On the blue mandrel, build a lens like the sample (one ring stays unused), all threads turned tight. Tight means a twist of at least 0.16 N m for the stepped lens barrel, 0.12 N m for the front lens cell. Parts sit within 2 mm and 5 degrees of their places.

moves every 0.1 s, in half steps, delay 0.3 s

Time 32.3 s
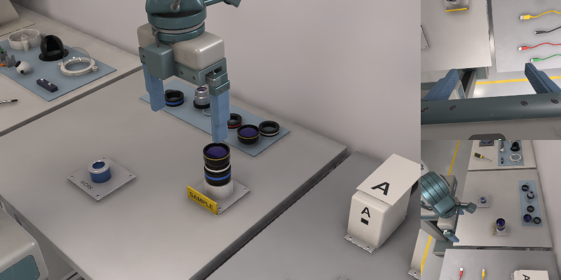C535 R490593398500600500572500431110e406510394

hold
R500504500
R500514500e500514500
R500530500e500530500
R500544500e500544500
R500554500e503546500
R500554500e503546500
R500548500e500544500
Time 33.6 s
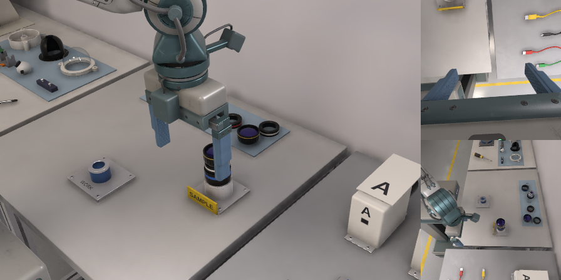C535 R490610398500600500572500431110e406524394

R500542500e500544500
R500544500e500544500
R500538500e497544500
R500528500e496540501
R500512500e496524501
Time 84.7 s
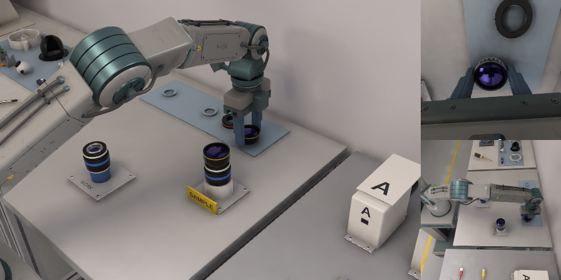C535 R514665491500600500563500577052e461585424

R499470498500484500494e500494487
R492440497500468500500
R470412489502458499500
R445410481500458500500
R421418473500458500500
R408436466500458503500
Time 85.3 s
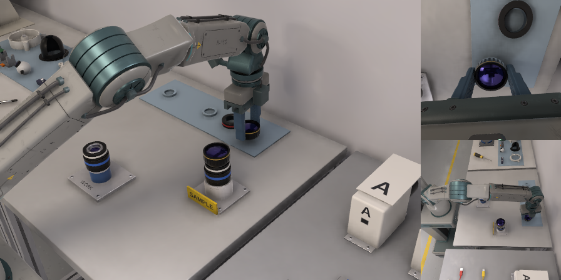C535 R514660490500600500555500584050e460583422

R397454462500458503500
R391462462501458502500
R389472463500458500500
R387478463500456500500e432446451
R385486461500458503500
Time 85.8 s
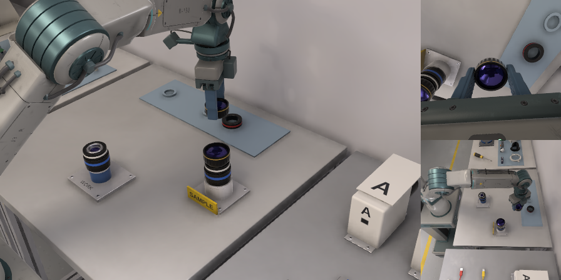C535 R494642483501600500521500598050e448565410

R386492458500458503500
R387496460500458503500
R387500463500458500500
R392504463500460500500
R396510465500462500500e423474471
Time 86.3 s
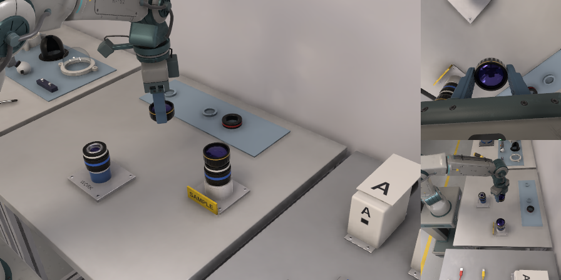C535 R466638473501600501484499599050e429551398

R413512469500462503500e474494454
R433512473500460503500e513508447
R459508485501470502500
R480504496
hold
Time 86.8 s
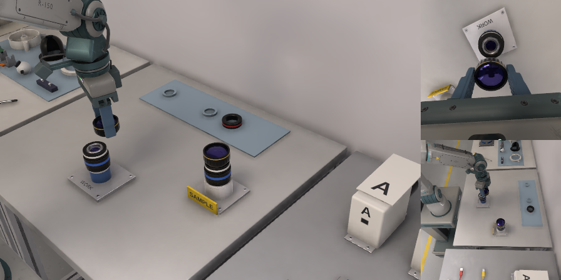C535 R442639465501600500454500589050e410543390

hold
R499508498
R499516498
R499522498
R500520500
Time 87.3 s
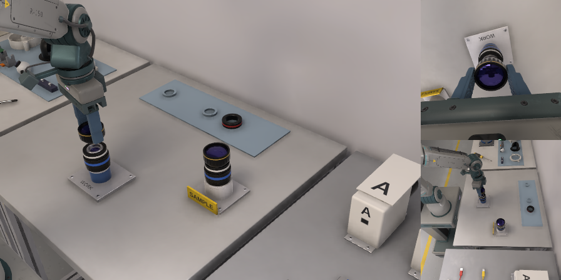C535 R435641462500600501440500580050e412545385

R500516500
R500512500
R500510500500498500500
R500508500500506500500e492496512
R501504502500546500500e460486527
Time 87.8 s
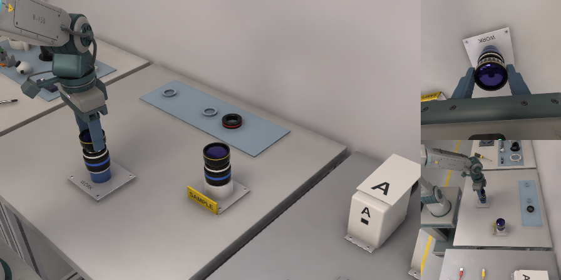C535 R435646462500600501440500580050e413545387

R501504502500590500500
R501504502501614502500e415482551
R501504502501620502500
R501504502500622500500
R501504502500622500500
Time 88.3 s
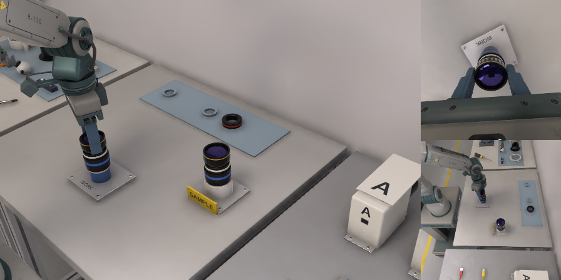C535 R434647462500600500465500594050e406542392

R502504499500622500500
R502504499500620500500
R502504499500620500500
R502504499500622500500
R502504499501622502500
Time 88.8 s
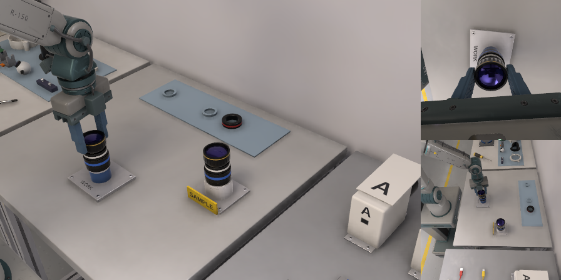C535 R435647462500600500563500577050e394540400

R502502499501622502500
R500502500500620500500
R499502498500620500500
R499502498501622502500
R499502498501622502500
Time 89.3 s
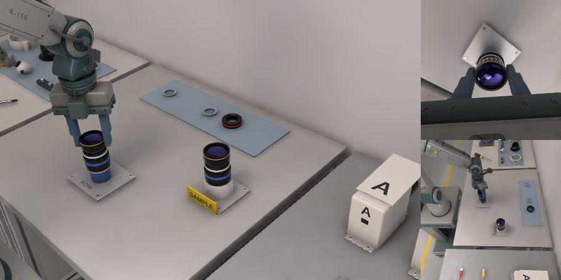C535 R435647462501600500599499484050e392540402

R499502498501622502500
R499502498501620502500
R499502498501622502500
R499500498501622502500
R499500498501622502500
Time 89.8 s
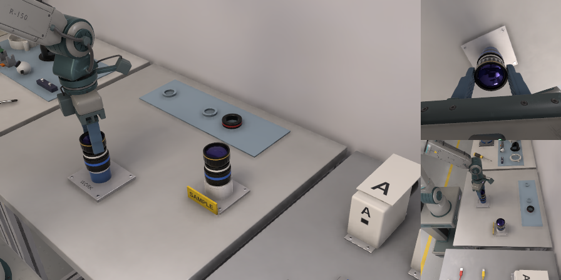C535 R435647462501600499546499411050e392540402

R497500500501620502500
R498500501503620500500e499500498
R498500501503620500500
R498500501503620500500
R498500501503612500500
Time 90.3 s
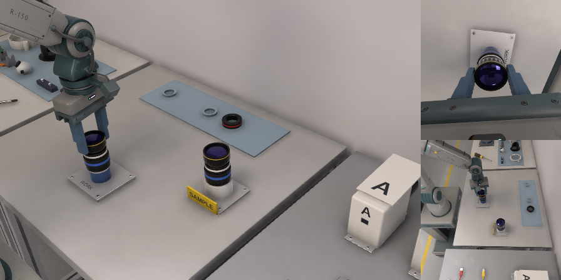C535 R435647462500600499437499422050e392540402

R498500501502574499500
hold
hold
R501500502500500500500
hold
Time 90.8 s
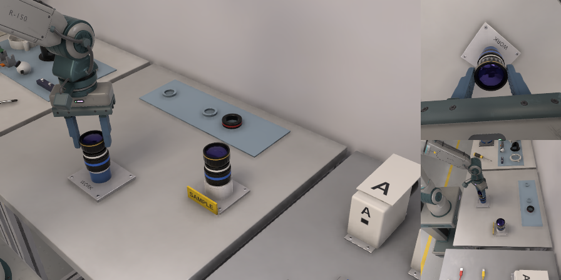C535 R435647462500600500400500504050e392540402

hold
hold
R501500502500492500510
R501500502500478500509
R500500500500440500500
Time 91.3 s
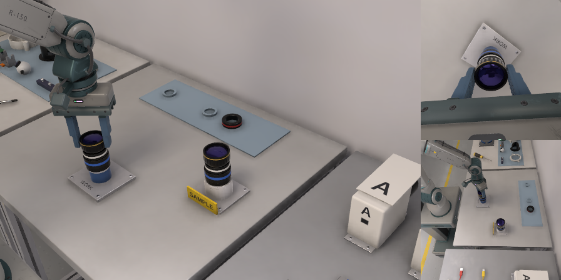C535 R435647462499600500400499506050e392540402

R499500498502404499500
R500500500502384499500
R500500500500382500500
R500500500499382498500e497500505
R500500500500380500500
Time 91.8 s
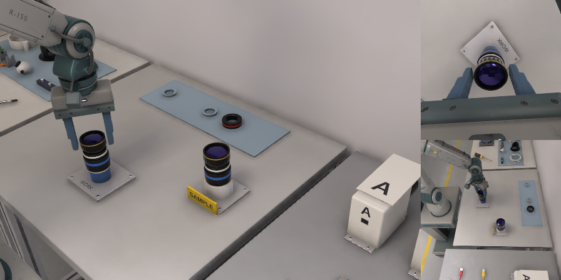C535 R435647462500600500405500469059e392540402

R502500499500380500500
R498500501500380500500
R500498500500380500500
R500498500500380500500e505500496
R500500500499380498500e505500496
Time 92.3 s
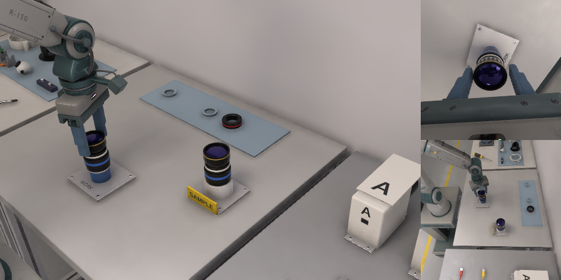C535 R435647462500600500478500402059e392540402

R500500500500380497500e505500493
R500500500500380500500
R500500500500382500500
R498500501500380500500
R502500499500380500500
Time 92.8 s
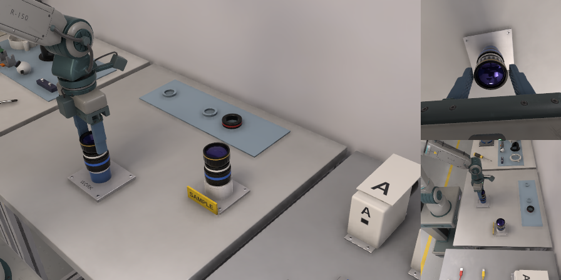C535 R435647462501600500573499432059e393540401

R502500499500380500500
R500500500500382500500
R500500500500382500500
R500500500502382499500
R498500501502382499500
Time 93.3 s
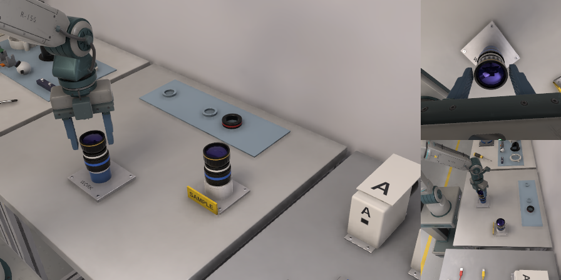C535 R435647462500600500596500529059e404542393

R500500500500388500494e582544467
R500502500499428498500
R500500500500482500494
R497500500500546500500
R499498498500592500494
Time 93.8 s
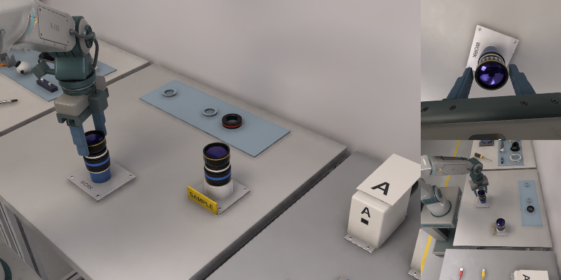C535 R435647462500600501525500597054e428551382

R499498498500616500500
R499498498500622500500
R500498500500622500500
R500498500498622501500e402470557
R500498500498622501500
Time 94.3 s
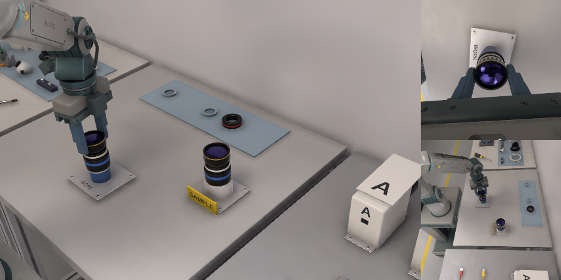C535 R435647462500600501559499581050e419547385

R500498500500622500500
R500498500498620501500
R500498500498620501500
R499498498498620501500
R500498500501620502500
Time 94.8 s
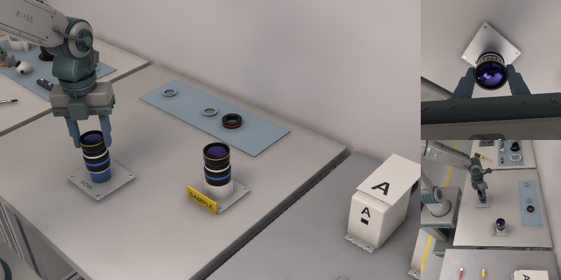C535 R435647462501600500599499488050e397541398

R500498500500620500500
R500498500500620500500
R500498500501620502500
R500498500501620502500
R500498500500620500500
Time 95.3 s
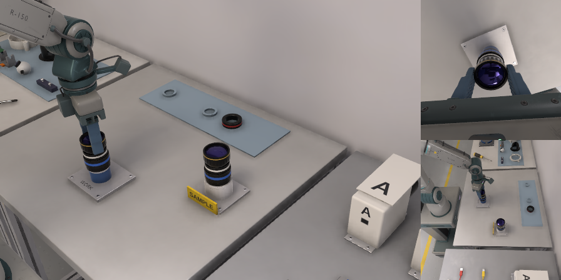C535 R435647462500600499539499408050e392540402

R500498500501620502500
R500498500501620502500
R500498500500622500500
R499498498500622500500e500500497
R499498498500620500500
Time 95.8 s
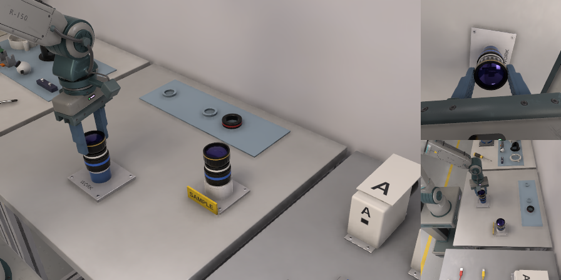C535 R435647462500600499440499420050e392540402

R499498498500620500500
R499498498500612500500
R499498498500574500500
R499498498500530500500
hold
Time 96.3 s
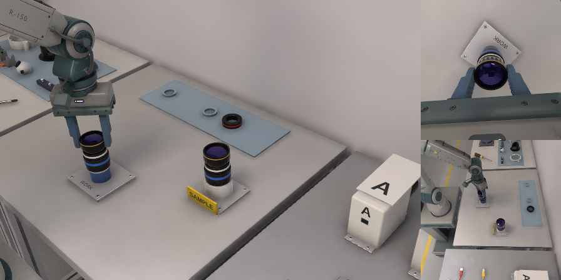C535 R435647462500600500400500502050e392540402

R499498498500500500500
hold
hold
R499498498500492500510
R499498498500478500509
R500498500500440500500
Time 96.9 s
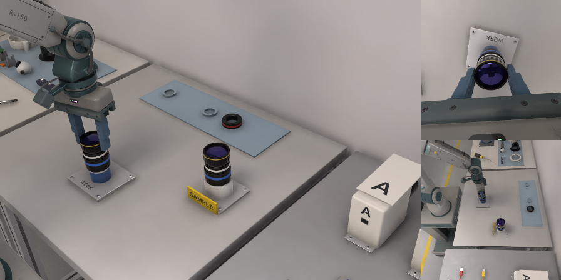C535 R435647462500600500410500544050e392540402

R500500500500404500500
R500500500500384500500e497500503
R500500500500380500500
R500500500500380500500
R498500501500380500500
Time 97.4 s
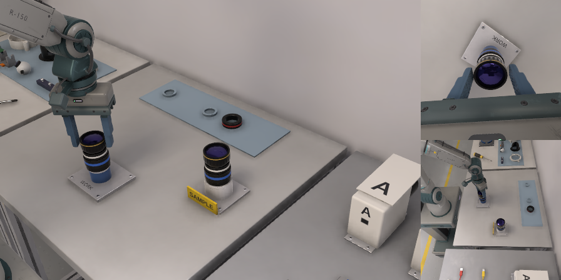C535 R435647462500600500400500498059e392540401

R502500499500382500500
R500500500500382500500e498500501
R500500500500380500500
R500498500500380500500e500500497
R500498500502380499500
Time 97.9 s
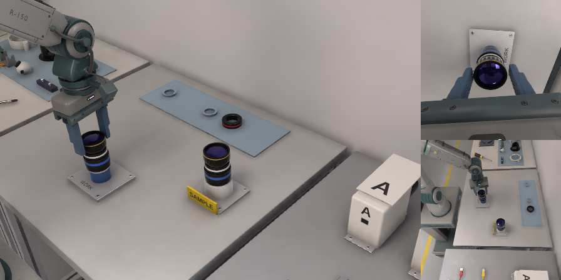C535 R435647462499600500451499413059e392540402

R500500500502380499500e502500496
R502500499499380498500
R500500500499382498500
R500500500500380500500
R502500499500380500500
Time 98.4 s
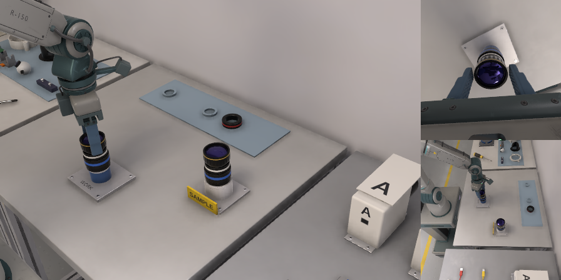C535 R435647462500600500550500414059e393540400

R500500500500380500500e527502482
R498500501500382500500
R502500499500382500500
R502500499502380499500e582520448
R500500500502380499500
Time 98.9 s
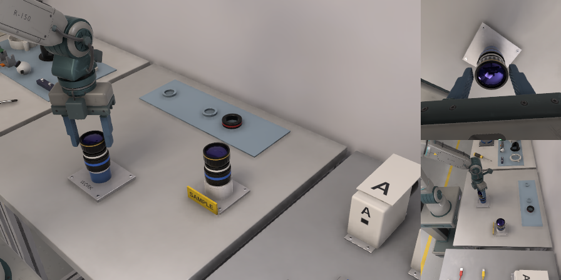C535 R435647462500600500600500500059e396541398

R498500501499382498500
R500500500499382498500
R501500502500390500494
R502500499500430500500
R500500500500482500500
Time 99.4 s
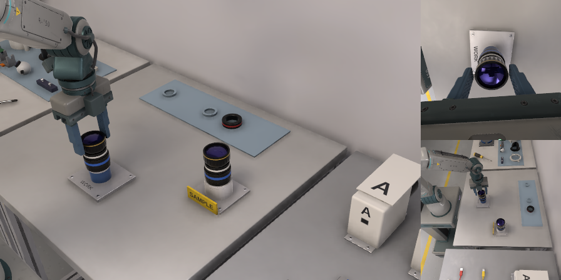C535 R435647462500600500551500586059e416546387

R497500500500544500494
R499500498500592500500
R500500500500616500494e402454542
R500500500500622500500
R499500498500622500500
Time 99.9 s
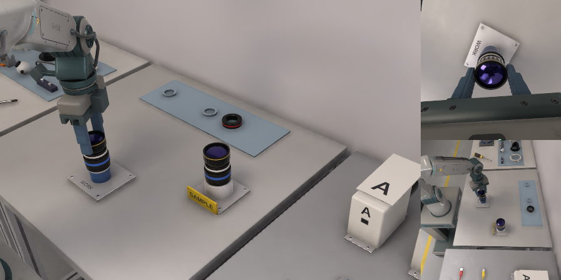C535 R435647462500600500523500597050e427551382

R499500498500622500500
R499500498500620500500
R500500500498620501500
R500500500498620501500
R499500498498620501500
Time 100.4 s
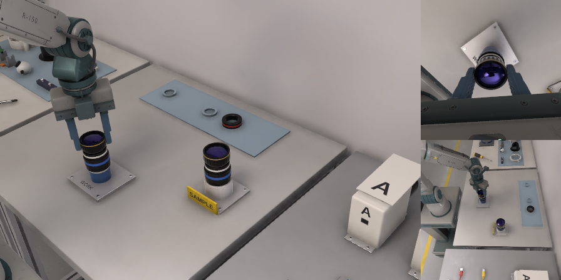C535 R435647462500600501598499520050e403542393

R499500498500620500500
R499500498500620500500
R499500498501620502500
R499500498501620502500
R499500498501620502500
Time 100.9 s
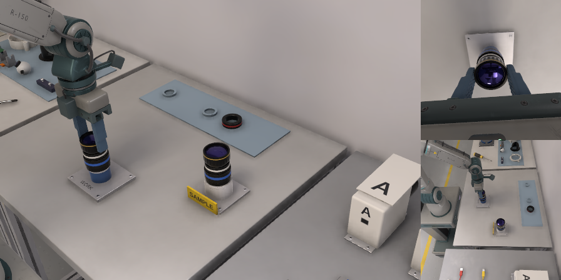C535 R435647462501600500567499425050e393540401

R499500498501620502500
R497500500501620502500
R498500501501620502500
R498500501501620502500
R500500500501620502500
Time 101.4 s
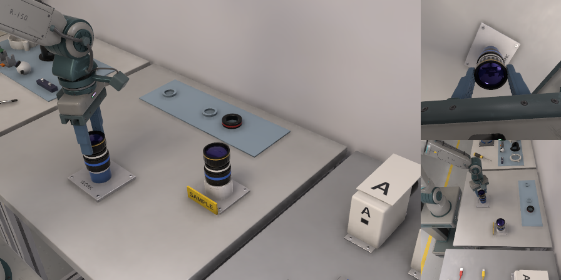C535 R435647462500600499469499405050e392540402

R500500500501620502500
R500500500503620500500e502500493
R500500500501620502500
R500500500501614502500
R499500498500574500500
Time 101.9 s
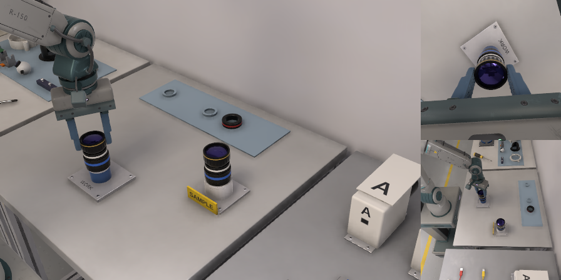C535 R435647462500600499405499469050e391540403

R499500498500532500500
hold
hold
R499500498500492500510
R499500498500478500509
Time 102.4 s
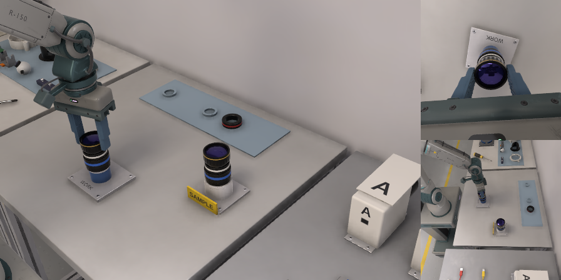C535 R435647462500600500410500543050e392540402

R500498500500444500500
R500500500500410500500
R498500501500390500500
R500500500500388500500
R501500502500388500500
